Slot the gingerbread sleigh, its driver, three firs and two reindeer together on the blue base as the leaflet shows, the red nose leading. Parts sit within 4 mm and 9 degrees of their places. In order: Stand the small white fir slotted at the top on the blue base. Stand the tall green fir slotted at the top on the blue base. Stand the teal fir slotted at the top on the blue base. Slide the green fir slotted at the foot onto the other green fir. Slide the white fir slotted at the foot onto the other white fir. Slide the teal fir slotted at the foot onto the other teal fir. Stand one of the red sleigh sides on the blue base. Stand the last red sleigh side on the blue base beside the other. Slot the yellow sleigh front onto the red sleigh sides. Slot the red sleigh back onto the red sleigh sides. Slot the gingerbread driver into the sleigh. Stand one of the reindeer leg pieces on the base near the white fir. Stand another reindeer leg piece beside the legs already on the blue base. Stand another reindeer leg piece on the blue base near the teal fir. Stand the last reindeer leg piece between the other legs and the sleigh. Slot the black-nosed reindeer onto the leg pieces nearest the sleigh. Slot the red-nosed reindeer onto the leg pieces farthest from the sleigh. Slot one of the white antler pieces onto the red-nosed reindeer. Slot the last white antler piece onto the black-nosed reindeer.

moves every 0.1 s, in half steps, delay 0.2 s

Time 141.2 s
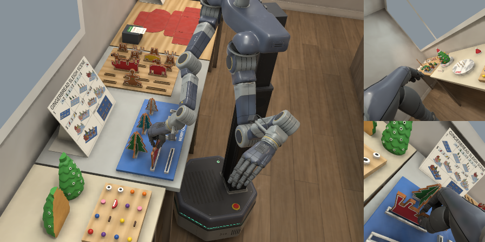C542 R489809554497600505403496526000t515535624i516553626m507544566r490542559l478540554e522745622 L561743454468588465560548564096t515512623i521394624m504394625r487393622l472396602e583769535

R500506504
R501510503
R501512503
R503508499
R502504496
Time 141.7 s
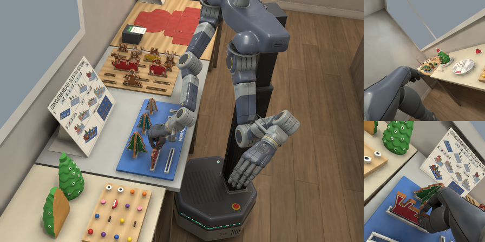C542 R489812554496600504403495525000t515535624i516553626m507544566r490542559l478540554e523745622 L561743454468588465560548564096t515512623i521394624m504394625r487393622l472396602e583769535

R500504500
R500508506496498500500
R503510510493498501500t503507498
R502510512492500503500
R503506508
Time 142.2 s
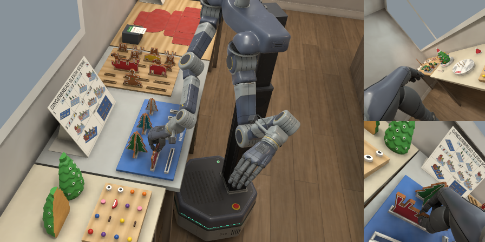C542 R489815554496600501403495524000t515536624i516553626m507544566r490542559l478540554e523747623 L561743455468588465560548564096t515512623i521394624m504394625r487393622l472396602e583769535

R503502503498500499500
hold
hold
Rt502505499i501495499
Rt500502500i500498500
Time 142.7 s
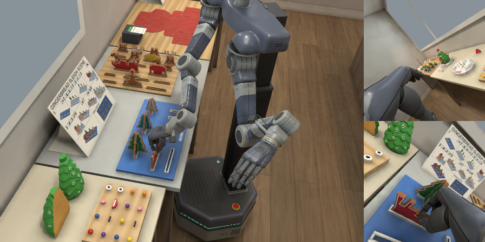C542 R489815554496600500403496524000t515536624i516553626m507544566r490542559l478540554e522749625 L562743454468588465560548564096t515512623i521394624m504394625r487393622l472396602e583769535

Rt500499500i500501500
Rt500498500i500502500
Rt501497500i500504500
Rt501496500i499507500
Rt501492500i498518500m500499504r500499503l500500502
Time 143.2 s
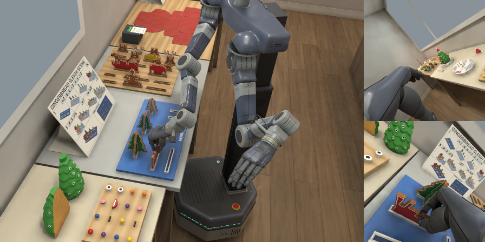C542 R489816554496600500403496524001t515532625i517553626m507544566r490542559l478540554e522749625 L561743454468588465560548564096t515512623i521394624m504394625r487393622l472396602e583769535

Rt500493500i498517500m500500505r500499505l500500503
Rt500498500i499510499m500500506
Rt500502500i500500499m500500504r500499503
R500494504t500503500r500500502l500500502
R500482504m499500502r500500502
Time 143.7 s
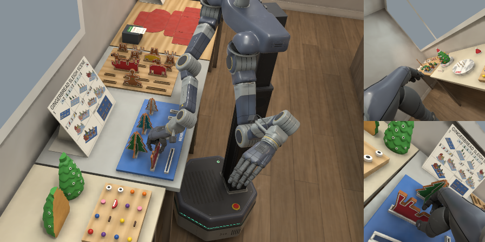C542 R489816554496600500403496524012t515528625i515567626m507544573r490540564l478540557e522749625 L562743454468588465560548564096t515512623i521394624m504394625r487393622l472396602e583769535

R501464507500498500500
R498446516500492500500l501499502e458508530
R492436531500484500500e439516549
R486440557500478500500l501499501e431528569
R478450580500476500500
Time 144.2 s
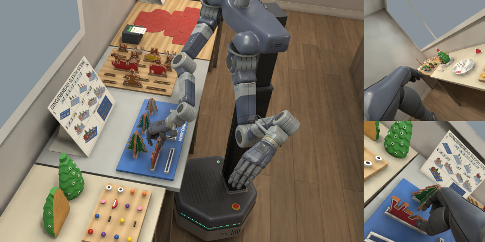C542 R488805557496600499402496518011t515529625i515565626m506544574r490541566l479539560e513751631 L562743454468588465560548564096t515512623i521394624m504394625r487393622l472396602e583769535

R474464595501474498500
R471474603501474498500
R471484605501474498500e468536616
R472492605501472498500e479532621
R470496606500472500500e495532623
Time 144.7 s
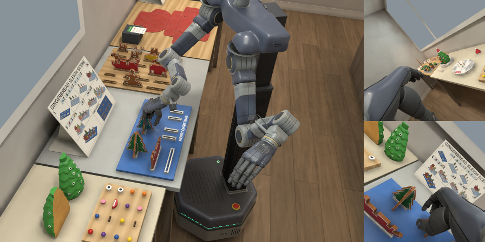C542 R481796582497600498400497495011t515529625i515565626m506544574r490541566l479539560e499762661 L561743454468588465560548564096t515512623i521394624m504394625r487393622l472396602e583768535

R470498606500474500500e511530623
R470498606501474498500e522524621
R469498608503474499500e534518619
R469498608502474501500e543510617
R469500608500474500500e549502613
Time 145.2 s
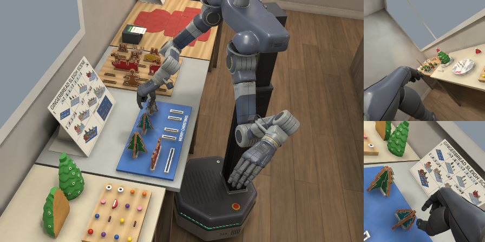C542 R472795610498600498405497469011t515529625i515565626m506544574r490541566l479539560e503770695 L561743454468588465560548564096t515512623i521394624m504394625r487393622l472396602e583768535

R469500608501474498500e551492607
R468498610503474499500e549480602
R466498609502474501500e546468599
R467500608500474500500e545458592
R469500608501474498500
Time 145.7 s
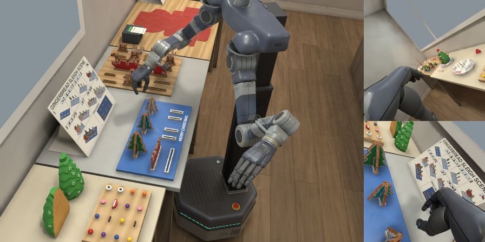C542 R463795642498600498417497444011t515529625i515565626m506544574r490541566l479539560e517766724 L562743454468588465560548564096t515512623i521394624m504394625r487393622l472396602e583769535

R468500610501474498500
R469500608501472498500
R470498606502472501500
R470498606502472501500
R471500605500472500500
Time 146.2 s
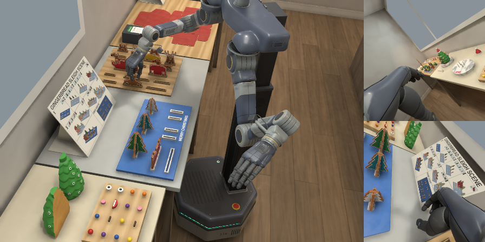C542 R455795668499600499432499427011t515529625i515565626m506544574r490541566l479539560e527753743 L561743455468588465560548564096t515512623i521394624m504394625r487393622l472396602e583768535

R472500605500472500500
R471498605500472500500
R471498605501472498500e485476509
R471500605501472498500e476474505
R471500605502472501500e470478501
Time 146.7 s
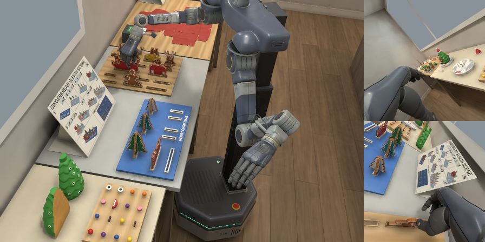C542 R447795697500600499453499412011t515529625i515565626m506544574r490541566l479539560e529746748 L561743455468588465560548564096t515512623i521394624m504394625r487393622l472396602e583768535

R471504605502472501500e458476496
R473510599502474501500e449474492
R473516593502476501500
R480522572502480501500
R489526543502486501500
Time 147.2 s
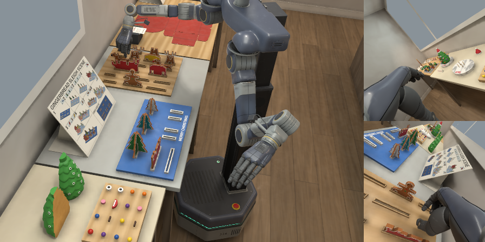C542 R439797724500600499476499403011t515529625i515565626m506544574r490541566l479539560e517740746 L561743455468588465560548564096t515512623i521394624m504394625r487393622l472396602e583768535

R498522521502492501500
R501510507
hold
hold
hold
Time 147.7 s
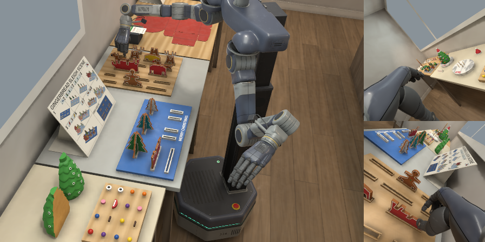C542 R437801730500600500483500401011t515529625i515565626m506544574r490541566l479539560e512739743 L561743455468588465560548564096t515512623i521394624m504394625r487393622l472396602e583768535

hold
hold
R501500498
hold
R503500499
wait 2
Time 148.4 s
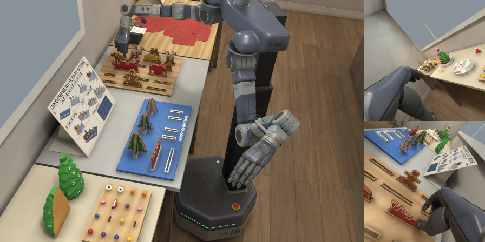C542 R437802729500600500483500401011t515529625i515565626m506544574r490541566l479539560e511739743 L561743455468588465560548564096t515512623i521394624m504394625r487393622l472396602e583768535

R502514501
R503530499
R503546499
R502554501
R502550501
R502536501
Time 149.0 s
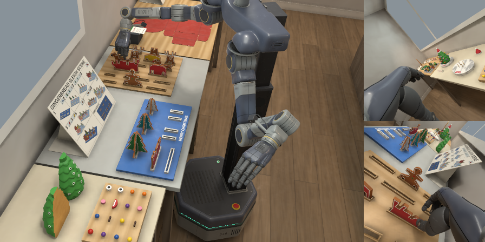C542 R437811729500600500483500401011t515529625i515565626m506544574r490541566l479539560e510743740 L561743455468588465560548564096t515512623i521394624m504394625r487393622l472396602e583768535

R502520501
hold
hold
Rt500505500i501494500
hold
